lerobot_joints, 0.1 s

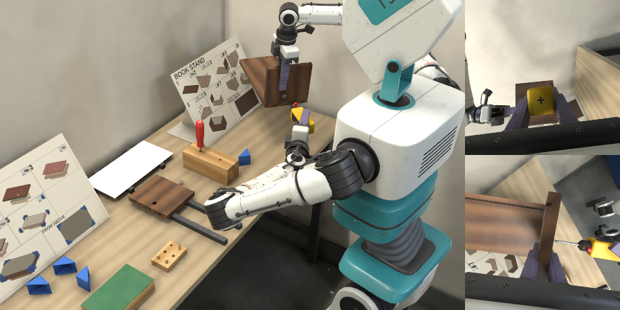R joints 114 27 -110 70 109 -87 159, 576 -201 1064, 7 -3 -100, -86 50 -7, 16. L joints 54 30 -94 118 -44 -32 8, 421 -143 1020, 51 -86 1, -1 -1 -100, 42. Torso joints 387. Base. Camera -427 1071 1947, 56 -58 -59, -72 -70 0
{"right_j1.pos": 113.7, "right_j2.pos": 27.4, "right_j3.pos": -110.2, "right_j4.pos": 70.0, "right_j5.pos": 109.0, "right_j6.pos": -87.3, "right_j7.pos": 158.7, "right_grip.pos": 12, "left_j1.pos": 54.5, "left_j2.pos": 29.9, "left_j3.pos": -93.6, "left_j4.pos": 118.5, "left_j5.pos": -43.7, "left_j6.pos": -31.8, "left_j7.pos": 8.0, "left_grip.pos": 33, "t1.pos": 386.8, "forward.pos": 0.0, "left.pos": 0.0, "turn_left.pos": 0.0}

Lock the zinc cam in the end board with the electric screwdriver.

{"right_j1.pos": 113.5, "right_j2.pos": 26.3, "right_j3.pos": -109.8, "right_j4.pos": 69.1, "right_j5.pos": 111.2, "right_j6.pos": -89.3, "right_j7.pos": 159.0, "right_grip.pos": 0, "left_j1.pos": 55.9, "left_j2.pos": 30.2, "left_j3.pos": -93.9, "left_j4.pos": 118.2, "left_j5.pos": -42.7, "left_j6.pos": -30.6, "left_j7.pos": 7.5, "left_grip.pos": 25, "t1.pos": 387.2, "forward.pos": -0.1, "left.pos": 0.0, "turn_left.pos": 0.0}
